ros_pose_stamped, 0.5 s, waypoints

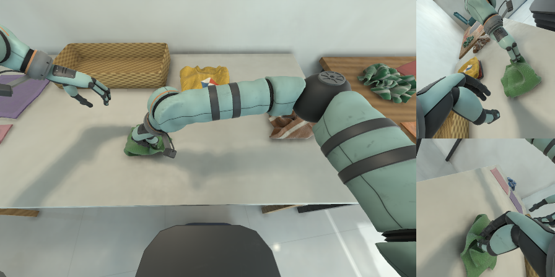R 424 175 58, 12 0 -99, 7 100 1, 0, tips 12 35 103, 17 48 105, 4 47 104. L 517 325 143, 1 0 -100, -27 96 0, 31, tips 13 -18 105, 18 -61 105, 3 -61 106. Base. Head 0 45. Camera 200 2 467, 51 0 -86, 0 -100 0
right_pose: {position: {x: 0.4239, y: 0.1754, z: 0.0578}, orientation: {x: 0.036, y: 0.998, z: 0.003, w: 0.060}}
right_gripper: {position: 0.0000}
right_thumb: {thumb_x: 0.0123, thumb_y: 0.0352, thumb_z: 0.1031}
right_index: {index_x: 0.0170, index_y: 0.0480, index_z: 0.1049}
right_middle: {middle_x: 0.0036, middle_y: 0.0474, middle_z: 0.1043}
left_pose: {position: {x: 0.5165, y: 0.3249, z: 0.1429}, orientation: {x: -0.138, y: 0.990, z: 0.000, w: 0.003}}
left_gripper: {position: 0.0306}
left_thumb: {thumb_x: 0.0127, thumb_y: -0.0176, thumb_z: 0.1045}
left_index: {index_x: 0.0179, index_y: -0.0609, index_z: 0.1051}
left_middle: {middle_x: 0.0032, middle_y: -0.0607, middle_z: 0.1057}
base: {forward: 0.0000, left: 0.0000, turn_left: 0.000}
head: {pan: -0.001, tilt: 0.780}

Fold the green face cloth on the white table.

right_pose: {position: {x: 0.4244, y: 0.1753, z: 0.0634}, orientation: {x: 0.036, y: 0.998, z: 0.003, w: 0.060}}
right_gripper: {position: 0.0217}
right_thumb: {thumb_x: 0.0124, thumb_y: 0.0221, thumb_z: 0.1041}
right_index: {index_x: 0.0178, index_y: 0.0563, index_z: 0.1050}
right_middle: {middle_x: 0.0035, middle_y: 0.0556, middle_z: 0.1053}
left_gripper: {position: 0.0304}
left_thumb: {thumb_x: 0.0129, thumb_y: -0.0179, thumb_z: 0.1040}
left_index: {index_x: 0.0178, index_y: -0.0611, index_z: 0.1052}
left_middle: {middle_x: 0.0033, middle_y: -0.0607, middle_z: 0.1058}
base: {forward: 0.0001, left: 0.0000, turn_left: 0.000}
head: {pan: 0.001, tilt: 0.779}
